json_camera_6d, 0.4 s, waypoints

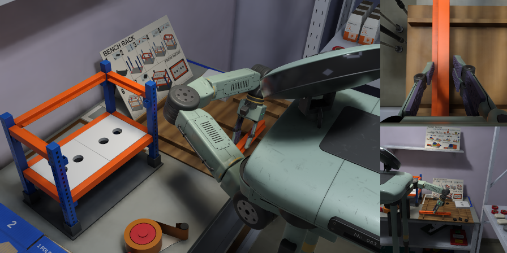R 185 52 1498, -25 92 29, -83 -36 43, 36. Base. Camera 1043, 2 -78 -63
{"arm": {"position": [0.185, 0.052, 1.498], "rotation": [-0.499, 0.136, -0.856, -0.829, -0.363, 0.426], "gripper": 0.036}, "base": [0.000, 0.000, 0.000]}

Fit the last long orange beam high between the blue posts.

{"arm": {"position": [0.185, 0.052, 1.498], "rotation": [-0.500, 0.136, -0.856, -0.828, -0.364, 0.426], "gripper": 0.012}, "base": [0.000, 0.000, 0.000]}
